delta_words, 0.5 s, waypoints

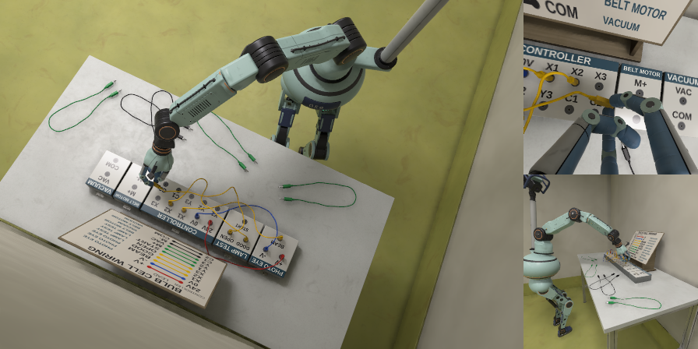R -202 1423 411, -22 86 -47, -74 16 65, 16, tips 0 27 101, 11 0 141, -10 1 141. Base. Camera 1531, 11 95 30, 99 -11 0

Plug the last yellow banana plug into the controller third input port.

R left 7 down 8 near 4 tipaway 16 ccw 13 tipleft 8 close 16t500500499i487501494m513498493 B500500500
